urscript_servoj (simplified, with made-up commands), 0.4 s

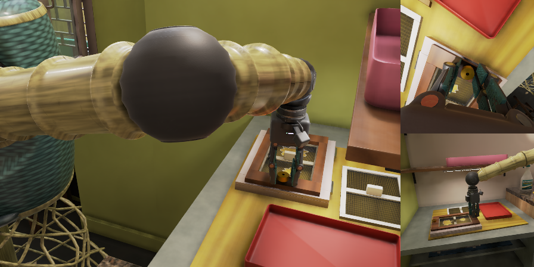R joints 113 40 62 108 103 73 164, 709 -141 69, 0 0 -100, -98 21 0, 36. Torso joints 533. Camera 456 -902 564, 7 89 -45, 100 -7 0
servoj([1.9794, 0.6980, 1.0835, 1.8934, 1.8050, 1.2799, 2.8673])
rq_move(173)
set_torso([0.533])

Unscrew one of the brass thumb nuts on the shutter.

servoj([1.9794, 0.6985, 1.0834, 1.8932, 1.8058, 1.2797, 2.8713])
rq_move(225)
